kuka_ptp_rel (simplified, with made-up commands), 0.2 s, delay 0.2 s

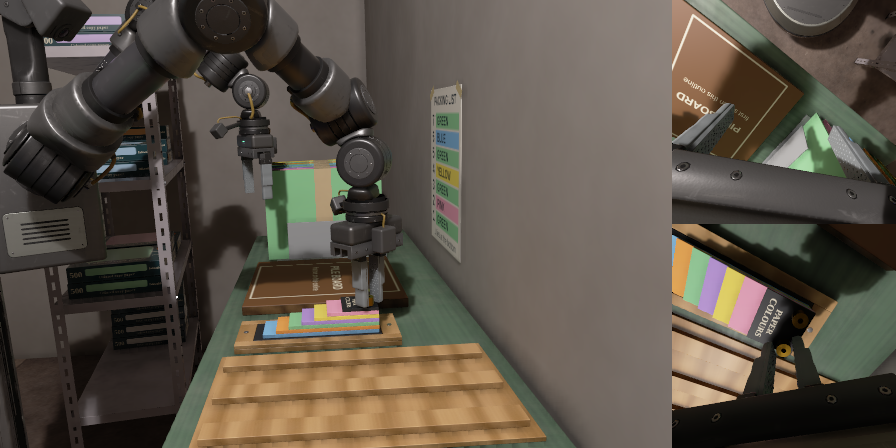R joints -41 137 13 105 -45 23 -148, 481 -479 71, 0 0 -100, 96 27 0, 21. L joints 142 -13 -129 96 -31 45 -155, 455 -48 192, 0 0 -100, 0 100 0, 110. Torso joints 612. Base. Camera 87 -1175 349, 43 88 -20, 89 -45 -4

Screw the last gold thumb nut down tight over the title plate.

R: PTP_REL {A1 0.01, A2 0.07, A3 0.01, A4 0.05, A5 0.01, A6 -0.01, A7 -0.05}
R: GRIP(0.0)
L: PTP_REL {A1 0.00, A2 0.06, A3 -0.01, A4 0.06, A5 0.01, A6 -0.04, A7 -0.01}
